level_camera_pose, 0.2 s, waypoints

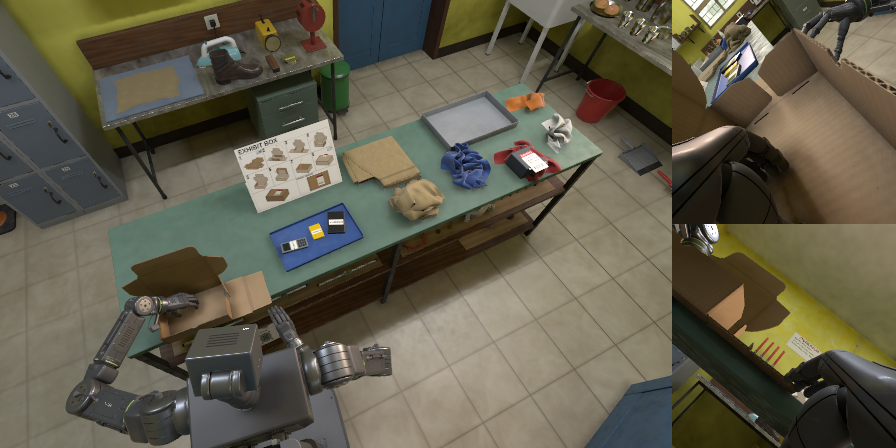R -256 1401 435, -50 47 73, -26 -88 39, 81, tips 13 -10 103, 18 89 104, 3 89 105, -11 90 102, -24 88 86. L -586 1342 450, 0 100 0, -84 0 -54, 52, tips 12 -10 104, 17 -73 105, 4 -76 105, -10 -77 102, -23 -78 90. Base. Camera 2177, -1 85 53, 100 1 0
R436850359450547573474412539081t500500500i500500500m500500500r500500500l500500500 L354836363500600500416500446052t500500500i500500500m500500500r500500500l500500500 B500500500

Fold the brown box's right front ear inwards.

R436851359450547573473412539081t499500500 L353839362500600500415500447060t500507501i500497500
